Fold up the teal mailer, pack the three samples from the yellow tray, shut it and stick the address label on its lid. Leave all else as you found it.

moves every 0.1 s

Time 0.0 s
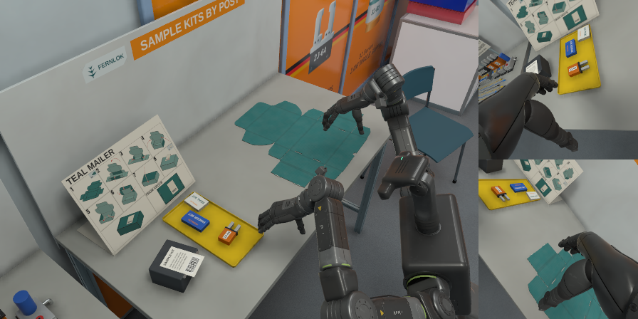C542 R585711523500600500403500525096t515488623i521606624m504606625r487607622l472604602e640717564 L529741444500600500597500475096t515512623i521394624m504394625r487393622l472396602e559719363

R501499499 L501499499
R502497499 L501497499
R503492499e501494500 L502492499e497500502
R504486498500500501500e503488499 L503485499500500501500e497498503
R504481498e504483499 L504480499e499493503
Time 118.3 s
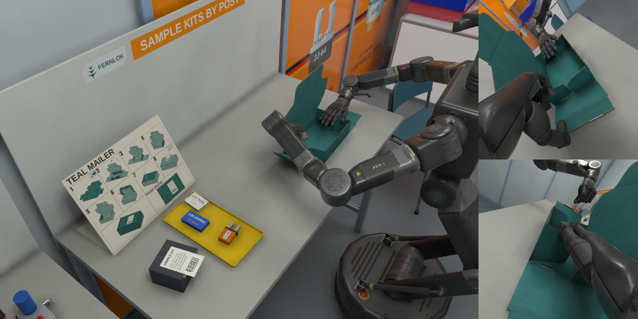C542 R606780616485586452443453433029t552604575i527643597m504653602r483644598l460622587e696726647 L549752549506599508442510419029t515484607i516423608m506456574r490460566l479461560e569721465

Lt504509512i500488514m499499520r500502512l500501504
Rt499500501 Lt500518516i502478516m498478542r498488541l500499526
Lt498524512i504477510m498445545r497454554l497476546
Rt497500501 Lt499518505i505486503m499446530r496436542l492441540
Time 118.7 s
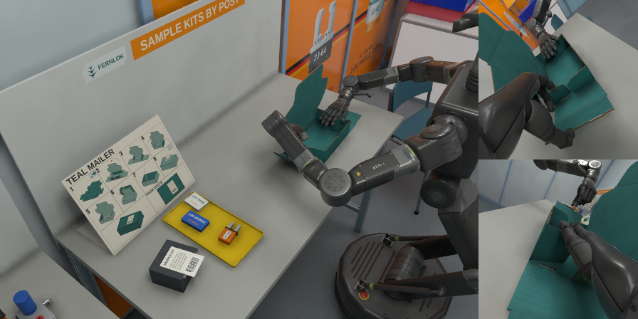C542 R606780616485586452443453433028t552605574i527643597m504653602r483644598l460623585e696726647 L549752549506599508442510419067t516501623i517400624m504437616r488450606l479461586e569721465

Lt500511500m500462509r499445516l493436517
Rt497500502 Lt500504499i502498500m500481500r501475500l496458497
Lr501489498l500487495
Rl499496504 Lt499501500l500495497
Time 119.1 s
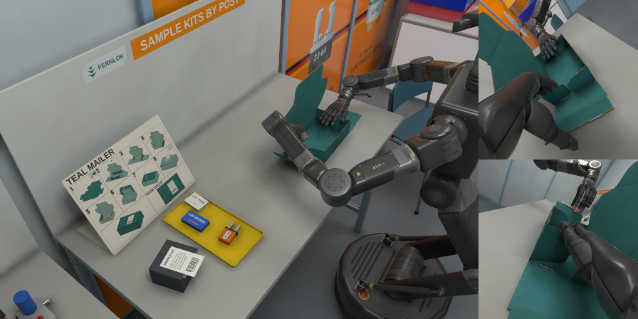C542 R606780616484586452443453433028t551605574i527643597m504653602r483644598l460623585e696726647 L549752549506599508442510419096t516511623i521394624m504395625r488397622l472398604e569721465

Rt498499501
Rt499499501
Rl499497503 L496500498t500491501i500504501m500504500r500504500l500504502
Rt499500501 L488499486502500499500t500488501i500509501m500510500r500510500l500508504
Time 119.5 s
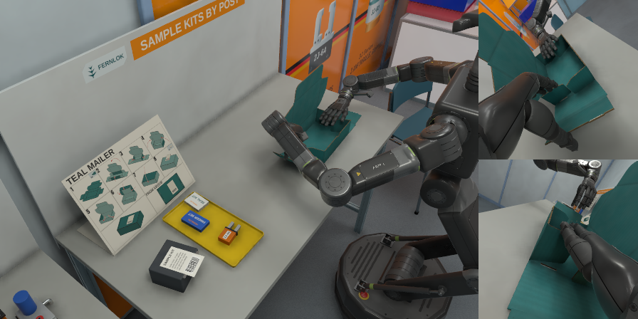C542 R606780616485586452443453433028t550605574i527643597m504653602r483644598l460622585e696726647 L549752549506599508442510419096t515511624i521395625m504394625r488394622l473399604e569721465

Rl498497504 L480498474504500499500t500489501i500512501m500512500r500511500l500511505
Rl498496505 L476498468505500499500t500489500m500512500r500511500l500510503
Rt498500502l498496505 L476499467506500499500t500494500i500509499m500512500r500511500l500505502
Rl498497504 L477503469505500499500t500494500i500509500m500506500r500510500l500503500
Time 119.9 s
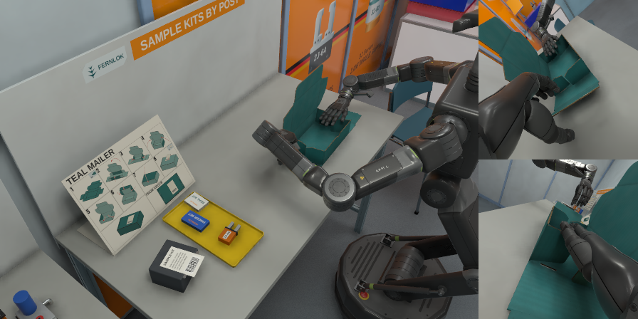C542 R606780616484586452443453433028t551605574i527643597m504653602r483644598l460624584e696726647 L540751537508599515442517420072t515496624i521409626m504409625r488408622l473412609e570720459

L479511472505500499500t500495500i500504500m500505500r500504500
Rt500499501l498496504 L485523482505500499500t500497500m500501500r500503500
Rt501499501l498495506 L491534490504500499500t500488500i500504500m500504500
L496539499504500499500t500498500i500502500m500502500e505513501
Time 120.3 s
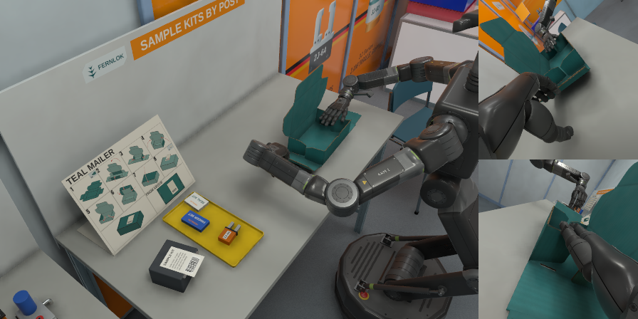C542 R606780616484587452443453433028t552605575i527643597m504653602r483644598l460624584e696726647 L534759529509597523443524422062t515491624i521414626m504414625r488414622l473413609e572723456

Rt500499501l499495505 L502536508506500498500t500490500i500505500m500504500e505514503
Rt498500501l499496504 L513527525510501494500t500504500i500499500m500501500
L521513537514501492500i500499500
Rt497500501l499496503 L520498535514501491500m500499500
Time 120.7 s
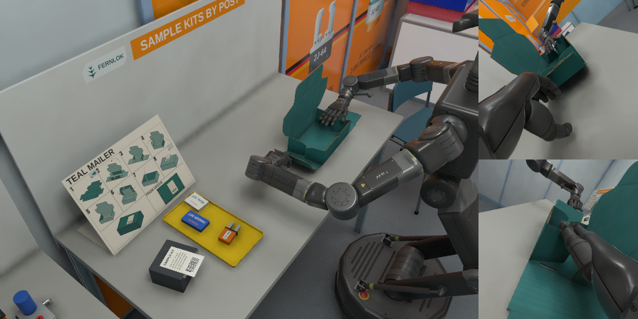C542 R606780616485586452443453433028t552605574i527643597m504653602r483644598l460623585e696726647 L539770537517592535444538426057t515488625i521416626m504417625r488415622l473413609e575730460

L514488526512501492500
L511483521509501494500m500499500
Rt498500502l498495504 L511483522509501494500m500499500
Rl498496503 L514485528512501492500
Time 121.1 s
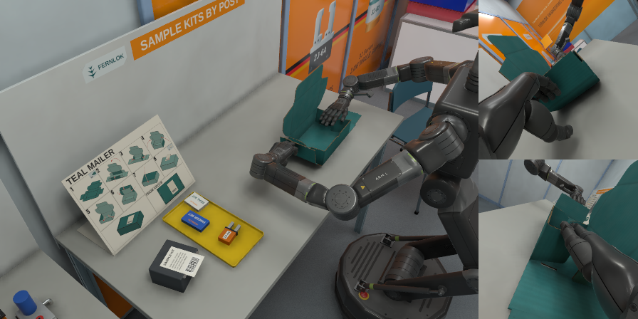C542 R606780616485586452443453433027t550606574i527643597m504653602r483644598l460621586e696726647 L546764546526584548448554434060t515490624i521416626m504416625r488415622l473413609e576734462

Rl498497503 L516487534512501492500m500498500e502512514
Rt499499502 L518490539508501495500e501509514
Rt500498502l498498503 L518492541
Rl499497504 L517499539502500501500m499500500
